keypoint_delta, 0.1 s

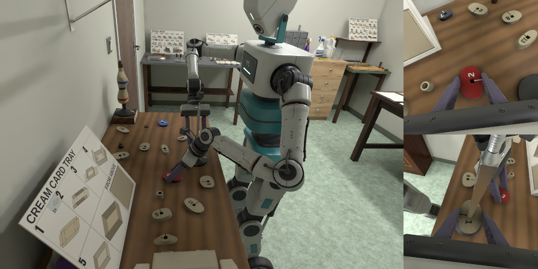R 14 568 959, 10 83 -55, -99 0 -17, 57. L -80 648 817, -54 83 14, 26 0 97, 57. Base. Camera 667, 3 48 88, 100 -7 0

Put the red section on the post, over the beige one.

R500501500518499502483499496 L500500500498500491503500510 B500500500
